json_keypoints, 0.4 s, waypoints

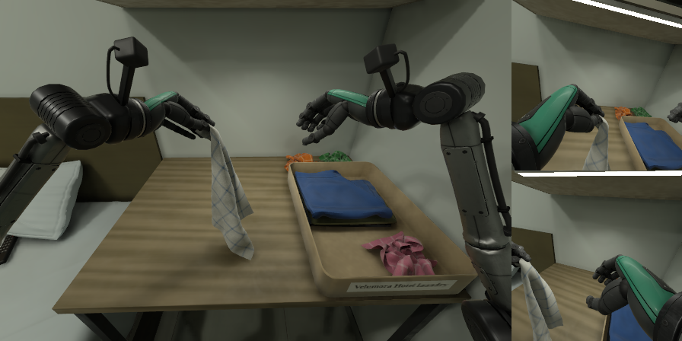R 563 -107 1136, 28 60 -75, 93 2 36, 36, tips 15 21 124, 21 72 125, 4 72 125, -13 73 122, -27 75 109. L 567 102 1146, 41 -69 -59, -91 -29 -29, 0, tips 13 -45 123, 21 -50 126, 5 -51 127, -13 -47 122, -28 -49 109. Base. Head 0 24. Camera 159 0 1295, 84 0 -54, 0 -100 0
{"right": {"points": [529.6, -178.5, 1226.4, 536.4, -107.2, 1126.1, 588.9, -106.0, 1146.3], "thumb": [14.7, 21.1, 124.2], "index": [20.8, 72.2, 125.3], "middle": [3.8, 72.4, 125.1], "ring": [-12.9, 72.9, 121.9], "little": [-27.5, 74.7, 109.3]}, "left": {"points": [518.1, 185.4, 1217.4, 558.0, 99.3, 1143.2, 576.3, 105.0, 1149.1], "thumb": [12.9, -45.2, 123.2], "index": [21.5, -50.0, 125.6], "middle": [5.2, -51.0, 126.8], "ring": [-12.5, -47.2, 121.8], "little": [-27.8, -49.4, 109.2]}, "base": [0.0, 0.0, 0.000], "head": [0.000, 0.422]}

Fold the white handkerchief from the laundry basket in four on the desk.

{"right": {"points": [531.7, -203.2, 1171.2, 530.1, -111.6, 1088.6, 584.6, -114.7, 1103.6], "thumb": [14.8, 20.8, 124.3], "index": [20.8, 72.4, 125.2], "middle": [3.8, 73.0, 125.1], "little": [-27.5, 74.9, 109.4]}, "left": {"points": [515.1, 176.8, 1250.6, 555.1, 104.3, 1163.2, 573.2, 107.8, 1170.8], "thumb": [20.2, -78.7, 103.9], "index": [18.6, -27.3, 113.9], "middle": [4.9, -36.2, 118.7], "ring": [-12.5, -47.4, 121.8], "little": [-27.8, -50.1, 109.3]}, "base": [0.2, 0.0, 0.000]}
